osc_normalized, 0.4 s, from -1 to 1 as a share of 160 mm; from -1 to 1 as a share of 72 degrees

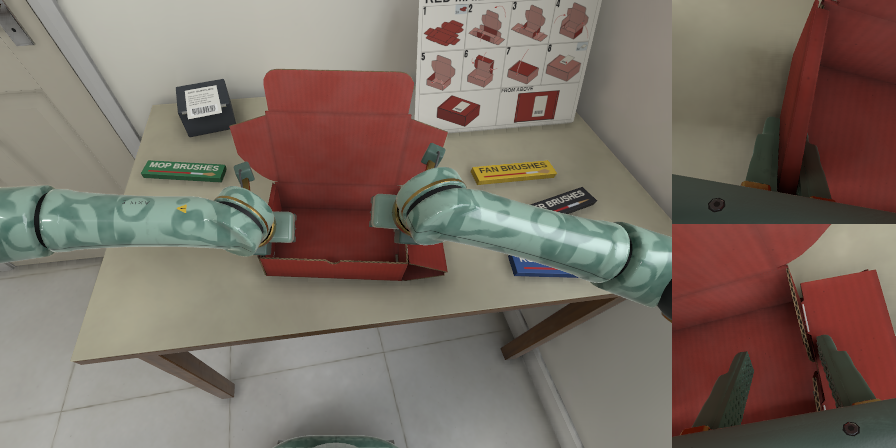R 501 -103 74, 55 6 -84, -3 -100 -9, 54. L 508 120 24, 52 -3 -85, -4 -100 1, 9. Base. Head 0 55. Camera 156 0 544, 58 0 -82, 0 -100 0

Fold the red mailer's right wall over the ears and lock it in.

[0.000, -0.042, 0.162, 0.000, 0.000, 0.000, 0.02, 0.000, 0.000, 0.000, 0.000, 0.000, 0.000, 0.85, 0.000, 0.000, 0.000, 0.000, 0.000]
